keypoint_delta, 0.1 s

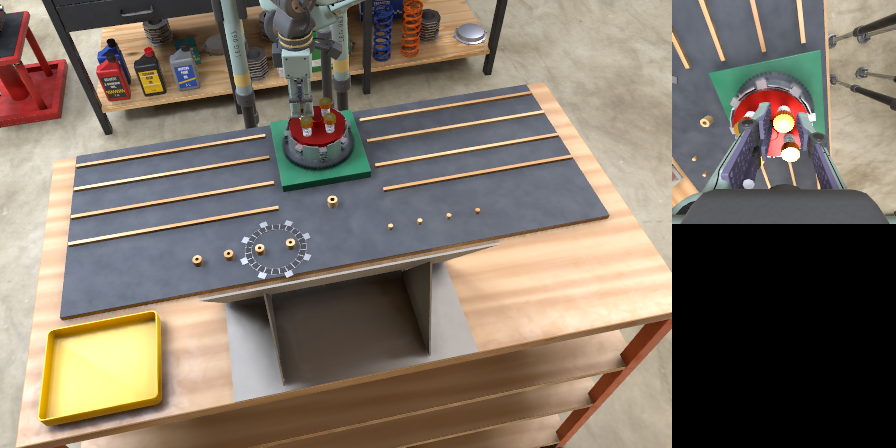R -93 787 928, 0 100 0, -1 0 100, 31. Base. Camera 926, -2 79 61, 100 3 0

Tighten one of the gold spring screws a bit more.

R500500500500500519500500481 B500500500
